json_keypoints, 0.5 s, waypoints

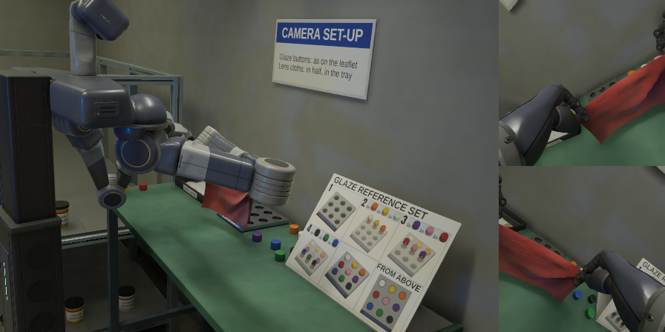R 482 -108 182, 25 8 -96, 97 -5 25, 0, tips 10 64 117, 22 42 122, 5 76 124, -10 43 56, -22 42 51. L 492 96 185, 25 -8 -97, -97 4 -25, 0, tips 12 -51 119, 21 -39 121, 5 -60 123, -10 -43 56, -22 -42 51. Base. Camera -412 -1156 627, 63 73 -26, 77 -64 6
{"right": {"points": [452.3, -117.6, 297.7, 472.6, -107.1, 179.4, 492.0, -108.1, 184.4], "thumb": [10.1, 63.9, 117.1], "index": [21.9, 41.8, 122.4], "middle": [4.7, 75.7, 124.4], "ring": [-10.0, 43.1, 55.7], "little": [-21.8, 41.6, 51.1]}, "left": {"points": [461.8, 104.8, 301.2, 482.1, 96.0, 182.8, 501.5, 95.2, 187.9], "thumb": [11.7, -50.8, 119.1], "index": [20.9, -39.0, 121.2], "middle": [4.7, -59.9, 123.5], "ring": [-10.0, -42.6, 56.0], "little": [-21.8, -41.7, 51.0]}, "base": [0.0, 0.0, 0.000]}

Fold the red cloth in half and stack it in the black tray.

{"right": {"points": [452.1, -117.5, 297.8, 472.2, -107.0, 179.5, 492.1, -108.0, 184.6], "thumb": [20.4, 88.3, 99.1], "index": [15.9, 26.4, 113.2], "middle": [5.4, 60.7, 119.2], "ring": [-10.4, 42.7, 55.8], "little": [-21.3, 41.4, 51.3]}, "left": {"points": [461.5, 104.8, 301.2, 481.9, 96.3, 182.9, 501.3, 95.4, 188.0], "thumb": [20.6, -77.4, 101.4], "index": [16.4, -27.6, 113.9], "middle": [5.0, -42.4, 114.6], "ring": [-10.3, -42.3, 56.2], "little": [-21.3, -41.4, 51.2]}, "base": [22.0, 122.0, 0.043]}
